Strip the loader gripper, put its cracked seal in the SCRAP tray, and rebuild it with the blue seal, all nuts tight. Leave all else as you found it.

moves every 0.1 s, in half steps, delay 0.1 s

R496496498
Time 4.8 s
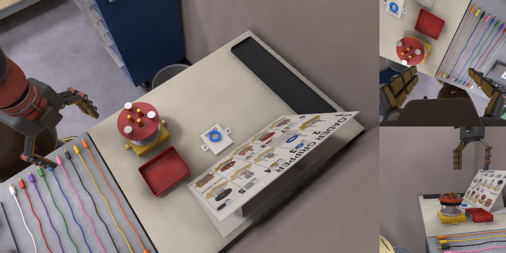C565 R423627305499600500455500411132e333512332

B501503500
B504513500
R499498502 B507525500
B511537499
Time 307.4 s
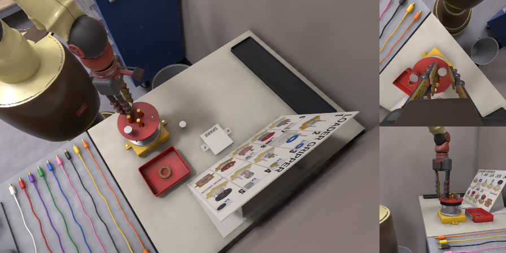C565 R442658346500600500509500600032e372515375

R499498497500474500500
R498498499500430500500
R498498499500396500500
R496496498498384499500
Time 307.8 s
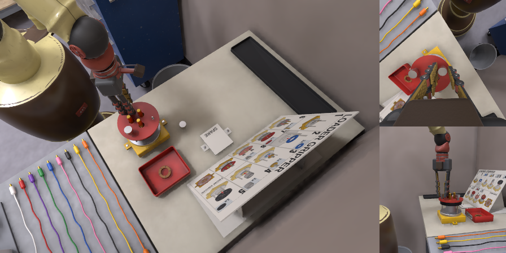C565 R442658346500600500487500599029e373515374

R496496498498382499500
R496496500499382502500
R497498501499384502500
R498498499500384500500
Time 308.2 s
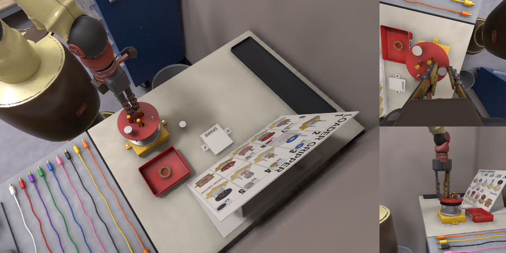C565 R442658346500600500417500556029e373515375

R496498498500382500500
R496496498500382500500
R496496498499382502500
R498496499499384502500
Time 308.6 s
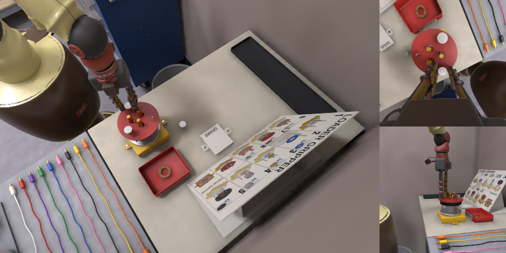C565 R442658346500600500403500475029e372515375

R498498499500384500500
R498498499500382500500
R496496498500382500500
R496496498498382499500
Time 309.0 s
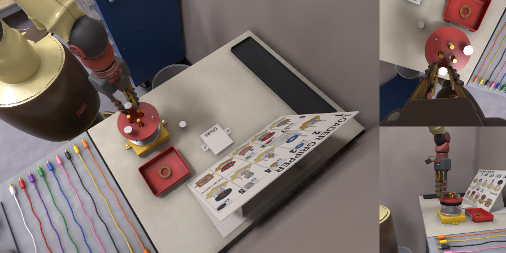C565 R442658346500600500455500411029e373515374

R498496499498382499500
R497498501500382500500
R498498499499384502500
R496498498499384502500
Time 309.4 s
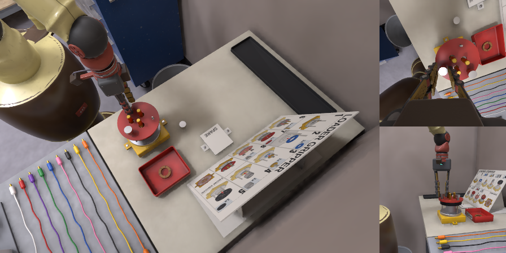C565 R442658346500600500537500407029e373515374

R496496498500382500500
R496496498500382500500
R498496499498408499471
R498496499498454499500
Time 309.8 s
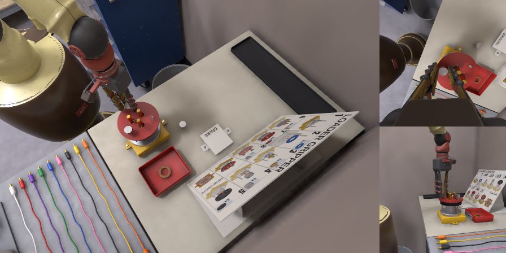C565 R442658346500600500594501466029e373515374

hold
R496498498500498500500
hold
hold
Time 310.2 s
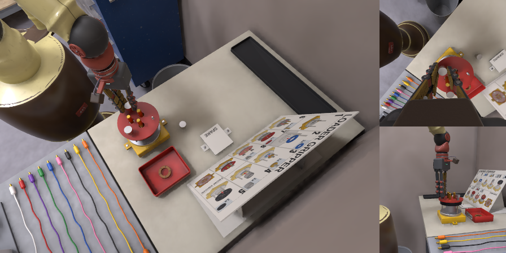C565 R442658346500600500599500487023e373515375

hold
R496498500
hold
hold
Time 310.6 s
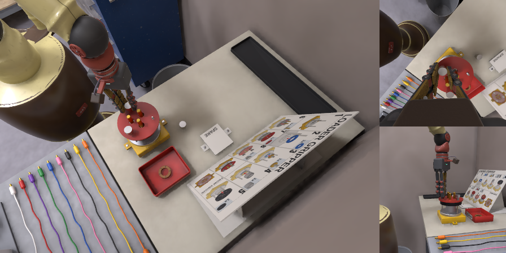C565 R442658346500600500599500487022e373515375

R496498500502526501500
R496498500503572499500
R496498500503604499500
R496498500501616498500
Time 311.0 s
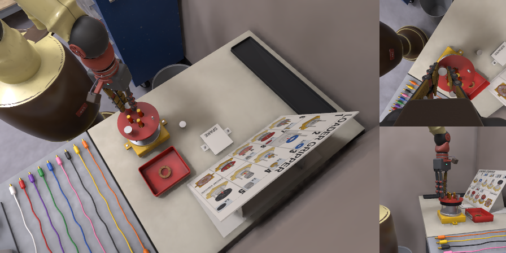C565 R442658346500600500594500465022e373515375

R496498500501620498500
R496498500501620498500
R496498500501620498500
R496498500501618498500
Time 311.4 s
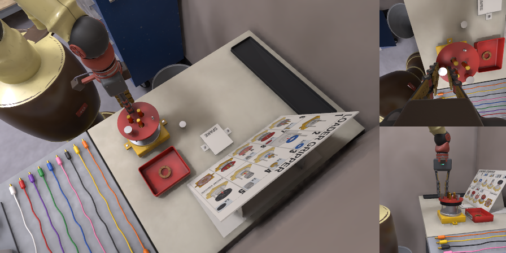C565 R442658345500600500537500407022e373515375

R495498502501618498500
R495498502501620498500
R495498502503620499500
R495498502503620499500
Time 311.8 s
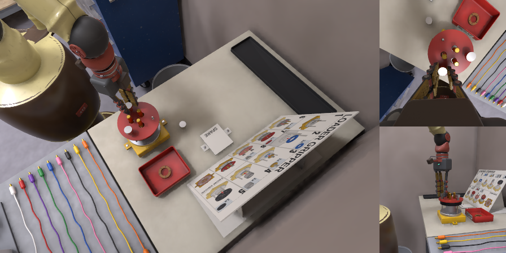C565 R442658345500600499455499411022e373515375

R495498502503618499500
R495498502501618498500
R497498501501620498500
R497498501501620498500
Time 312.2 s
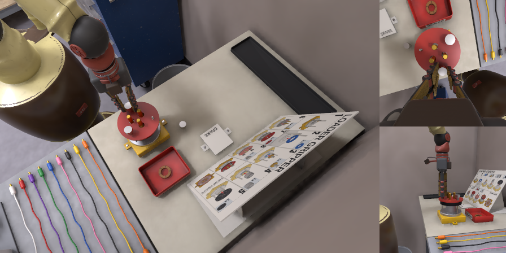C565 R442658345499600499403499475022e373515375

R497498501502620496500
R497498501502620496500
R497498501502620496500
R497498501501618498500
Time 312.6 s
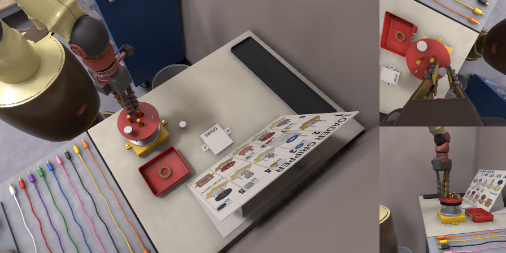C565 R442658345499600500417500556022e373515375

R497498501501620498500
R497498501501620498500
R496498500501596498500
R496498500501550498500
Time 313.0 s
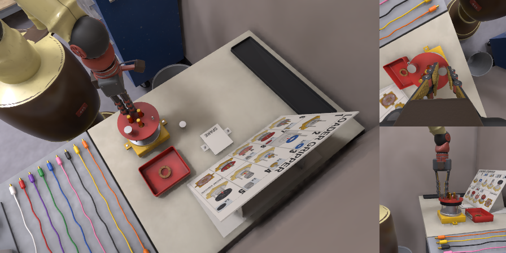C565 R442658346499600500487500599022e373515374

hold
R496498500500504500500
hold
hold
R496498500500504500510
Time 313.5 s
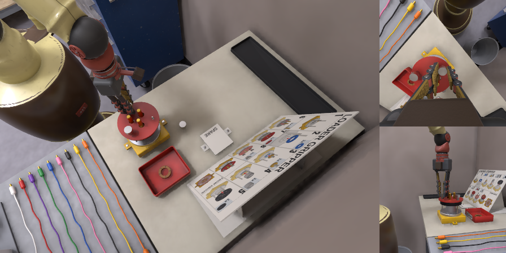C565 R442658346500600500508500600022e373515374

R496498500500502500508
hold
hold
R498496499500502500500
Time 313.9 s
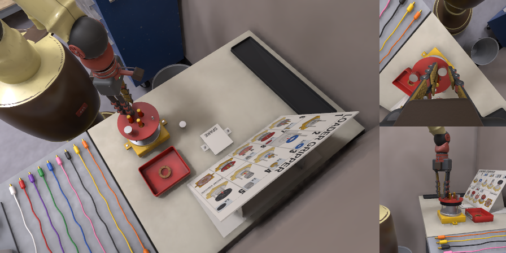C565 R442658346500600500508500600030e373515375

hold
hold
hold
R496470498
R498444499500498500500
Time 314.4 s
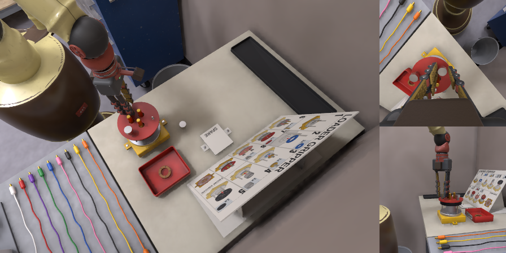C565 R442658346500600500509500600030e373515375

R501438498500490500500
R505452498500476500500
R526474496500450500500
R546490494500422500500
